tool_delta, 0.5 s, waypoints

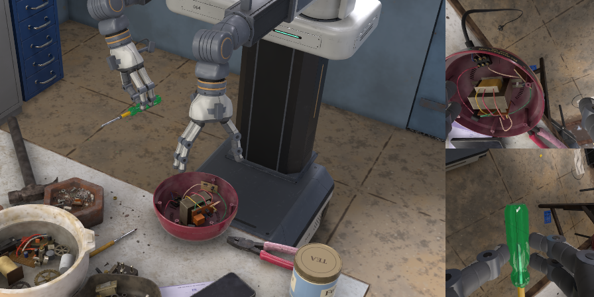R -141 872 1343, 36 89 -27, 56 -44 -70, 16, tips 0 -17 145, 12 16 146, -12 16 146. L 26 862 1117, 3 95 -30, 90 11 42, 124, tips 0 71 146, 12 -72 147, -12 -69 147. Camera 1753, 4 60 80, 100 -6 0

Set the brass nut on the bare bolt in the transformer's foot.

R522505477479519602485t500522490i500483493m500483493 L556446493510527473502t500505499i500498499m500496499
